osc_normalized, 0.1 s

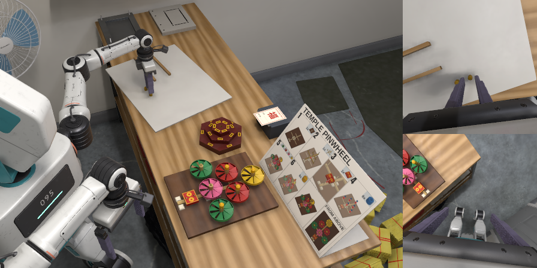R 372 32 236, 0 0 -100, 0 -100 0, 128. L -21 760 50, 0 0 -100, 73 -68 0, 31. Base. Camera 782 -337 1160, -31 62 -73, 90 44 0

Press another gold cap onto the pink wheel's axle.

[0.000, 0.000, 0.000, 0.000, 0.000, 0.000, -1.00, 0.000, 0.000, -0.037, 0.000, 0.000, 0.000, 0.52, 0.000, 0.000, 0.000]
